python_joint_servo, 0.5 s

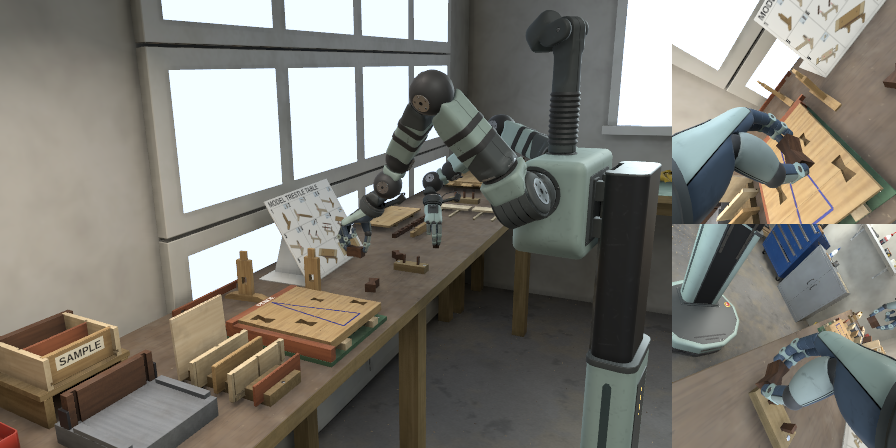R joints 116 23 5 73 -29 -65 -110, 499 -234 105, 0 0 -100, -47 88 0, 28, tips 13 19 104, 20 60 105, 5 60 105, -9 36 46. L joints 152 23 17 125 29 11 -4, 491 229 205, 1 1 -100, -99 -11 -1, 36, tips 13 -15 104, 20 -63 105, 5 -63 105, -8 -36 47. Torso joints 798. Base. Camera -341 1391 642, 59 -77 -25, -80 -60 -4
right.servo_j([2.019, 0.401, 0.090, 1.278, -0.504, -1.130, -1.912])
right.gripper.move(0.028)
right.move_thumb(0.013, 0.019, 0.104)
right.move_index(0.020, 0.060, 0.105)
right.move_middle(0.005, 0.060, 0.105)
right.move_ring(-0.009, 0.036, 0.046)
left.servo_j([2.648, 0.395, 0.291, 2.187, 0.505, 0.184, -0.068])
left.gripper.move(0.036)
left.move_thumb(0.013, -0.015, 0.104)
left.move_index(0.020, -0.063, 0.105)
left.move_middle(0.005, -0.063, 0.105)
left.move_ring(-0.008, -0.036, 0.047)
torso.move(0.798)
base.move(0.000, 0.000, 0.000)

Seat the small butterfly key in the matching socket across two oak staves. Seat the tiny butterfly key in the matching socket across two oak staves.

right.servo_j([2.059, 0.439, 0.111, 1.335, -0.457, -1.036, -1.808])
right.gripper.move(0.013)
right.move_thumb(0.017, 0.049, 0.093)
right.move_index(0.018, 0.043, 0.100)
right.move_middle(0.004, 0.045, 0.099)
left.servo_j([2.572, 0.390, 0.284, 2.183, 0.484, 0.255, -0.066])
left.gripper.move(0.021)
left.move_thumb(0.016, -0.046, 0.094)
left.move_index(0.018, -0.046, 0.101)
left.move_middle(0.005, -0.047, 0.100)
